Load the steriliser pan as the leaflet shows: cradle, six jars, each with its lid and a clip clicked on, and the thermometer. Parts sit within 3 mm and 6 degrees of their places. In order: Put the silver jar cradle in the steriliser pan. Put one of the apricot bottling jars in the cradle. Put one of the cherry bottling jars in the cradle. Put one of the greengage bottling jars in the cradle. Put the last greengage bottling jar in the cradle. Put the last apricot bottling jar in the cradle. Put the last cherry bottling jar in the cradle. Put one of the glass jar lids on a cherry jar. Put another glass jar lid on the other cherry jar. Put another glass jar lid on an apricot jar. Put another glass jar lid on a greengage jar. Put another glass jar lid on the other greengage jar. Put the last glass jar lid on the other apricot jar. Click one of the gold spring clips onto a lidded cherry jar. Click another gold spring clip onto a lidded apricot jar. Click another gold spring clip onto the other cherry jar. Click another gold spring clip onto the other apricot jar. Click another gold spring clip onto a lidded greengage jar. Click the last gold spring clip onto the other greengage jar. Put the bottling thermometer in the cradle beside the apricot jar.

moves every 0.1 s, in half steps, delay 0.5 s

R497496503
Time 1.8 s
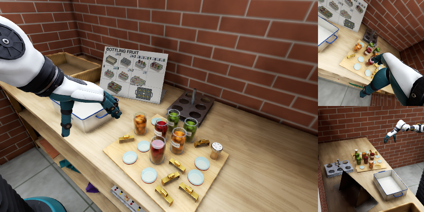C535 R460563322500600500569500573096t515488623i521606624m504606625r487607622l472604602e410538235

hold
Ri501500500r500489501l500498501
R500498503i502500500m501500500r500458494l502476507
Rm502500500r502436467l506446496
Rm502500500r503448447l507438468
Ri501500500r502475456l504461454
Rl502488462
Rl500500484
Rt500501500i500499500m500499500r500501495l501501494
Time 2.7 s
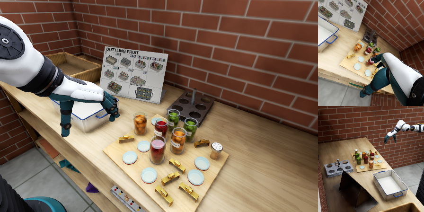C535 R460563322500600500569500573096t515488623i523605624m505606625r488564614l474578609e410537235

R503496506t500512501i500485501m500488500
R509496508i500485501
R521498512t500514501i500487500m500488500
R537498516t500512500i500490500m500488500
R544498520t500506500i500495500m500489500
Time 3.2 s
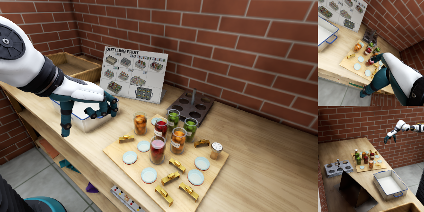C535 R461563322500600500569500573096t515488623i524605624m506606625r490539570l478538561e410537235

R541498520t500506500i500496500m500495500
R530498515t500502500i500499500
R519498510t500509500i500496500m500498500r500500498l500500499
R507496504t500501500i500499500m500499500r500500499l500499500
Rt500508500i500495500m500495500r500500499l500500499
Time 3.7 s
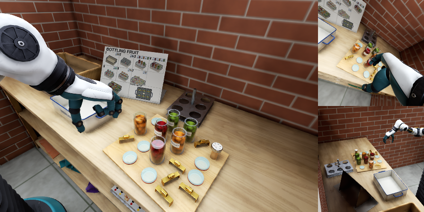C535 R467563325499600500569500573064t515507624i524585625m506587625r490540567l479539559e410551248

R499496501t500498500i500501500m500499500r500500501l500500501
hold
hold
hold
hold
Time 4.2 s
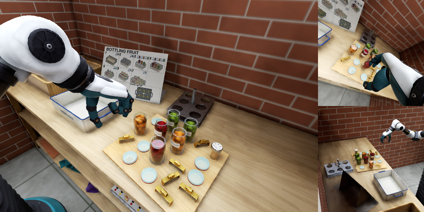C535 R472563327500600500569500573056t515512624i523582625m506584625r490540565l479539559e411555257

R496494501
R494492500
hold
hold
hold
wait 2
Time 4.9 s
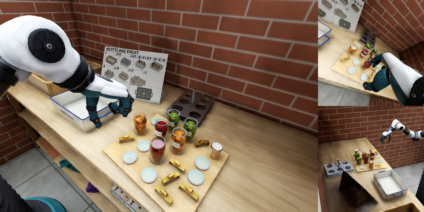C535 R472563327500600500569500573057t515511624i524583625m506583625r490540566l478539560e411555257

Re504502499
R499494501e508508500
Re513512498
Re516514498
Re517514500
Re518518501
Re520520502
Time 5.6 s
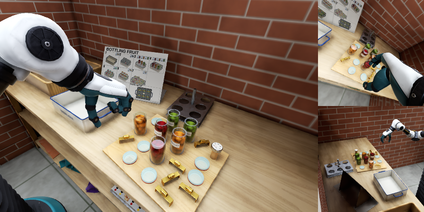C535 R472562327500600500569500573057t515511624i524583625m506583625r490540566l478539560e411556257

R496494501e521522504
Re520522505
Re520520505
Re520522508
Re521524509
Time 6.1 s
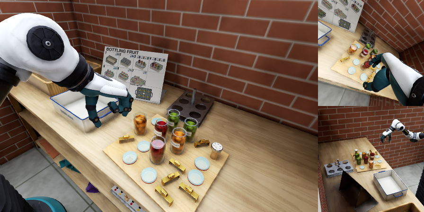C535 R472562327500600500569500573057t515511624i524583625m506583625r490540566l478539560e415560258

Re520524511
R497496500e519520510
Re514516508
R497496500e511514505
Re509510505
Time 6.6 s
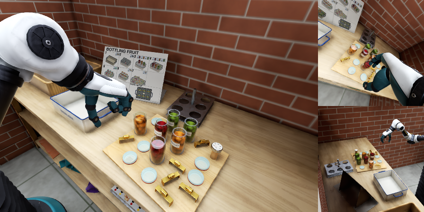C535 R472562327500600500569500573057t515511624i524583625m506583625r490540566l478539560e420567261

hold
R499498501e503504500
hold
hold
hold
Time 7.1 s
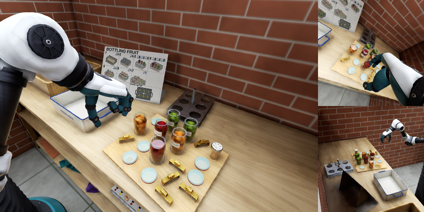C535 R472562327500600500569500573057t515511624i524583625m506583625r490540566l478539560e424572264

hold
hold
B500499502
B499496507
B498491515
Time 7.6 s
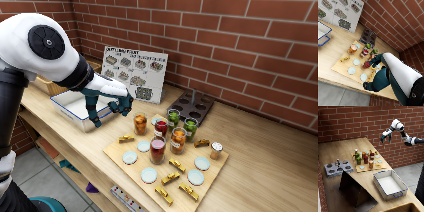C535 R472562327500600500569500573057t515511624i524583625m506583625r490540566l478539560e424572265

B498486524
B497481534
B496476542
B496472550
B496468557
B495464564
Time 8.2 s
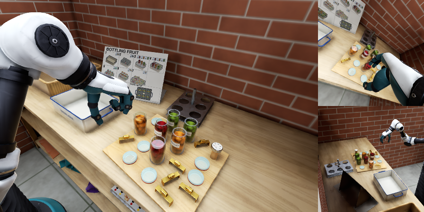C535 R473562331500600500566500575057t515511624i524583625m506583625r490540566l478539560e428572266

B495460570
B495457575
B495455579
B495453583
B495451585
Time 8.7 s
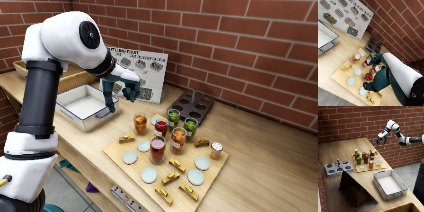C535 R476562349500600500551500586057t515511624i524583625m506583625r490540566l478539560e443572277

B494450588
B494450587
B495450588
B495451585
B495452584
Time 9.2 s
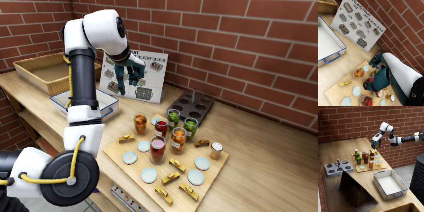C535 R475562376500600500525500597057t515511624i524583625m506583625r490540566l478539560e463572299

B495454581
B495457577
B495459572
B495462566
B495467558
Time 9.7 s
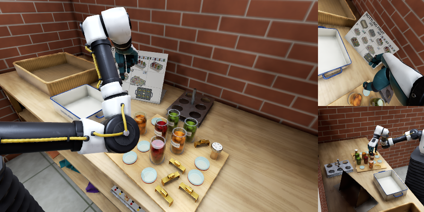C535 R465562405500600500494500600057t515511624i524583625m506583625r490540566l478539560e477573327

B496471552
B496475545
B497479537
B498484527
B499490518
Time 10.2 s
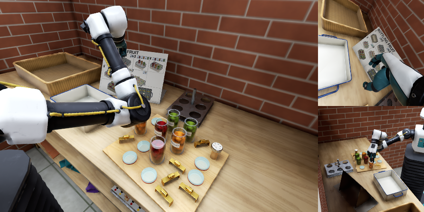C535 R452562423500600500472500596057t515511624i524583625m506583625r490540566l478539560e481573348

R497496497 B499495509
hold
hold
hold
hold
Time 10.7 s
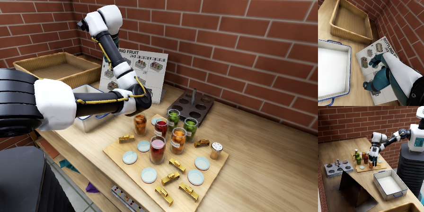C535 R442562432500600500459500591057t515511624i524583625m506583625r490540566l478539560e481573364

R506498503500504500500
R511496508500510503500
R524498518500518503500
R539498526499526504500
R549500536500532506500
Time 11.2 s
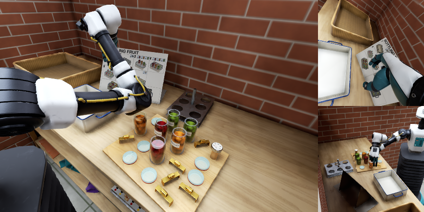C535 R441562433500600500458500591057t515511624i524583625m506583625r490540566l478539560e481572365

R556500540500536508500
R559502543502540507500
R560500541502540507500
R556500540502540507500
R557500536502540507500
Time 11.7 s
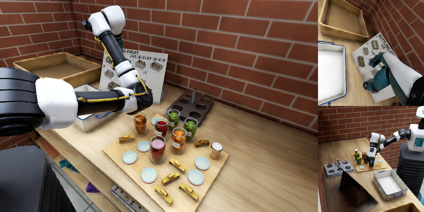C535 R449563438496600499474500597057t515511624i524583625m506583625r490540566l478539560e483571365

R557500530503540506500
R560500524503540506500
R558500520504540504500
R560500519506540506500
R558500520506540506500
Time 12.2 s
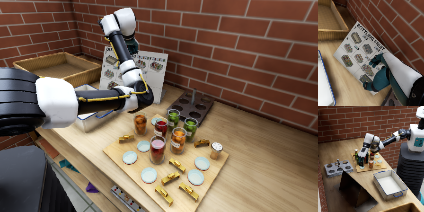C535 R463564449490599502507499600057t515511624i524583625m506583625r490540566l478539560e482570366

R560500519506540506500
R557502516506540506500
R557502510504540504500
R559500505504540504500
R558500500507538504500
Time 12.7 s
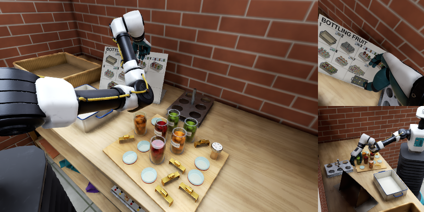C535 R478565455486599509541497591057t515511624i524583625m506583625r490540566l478539560e483569366

R558500497507538504500
R559502496507540504500
R558500497506540503500
R558502497507540501500
R556508493507538501500
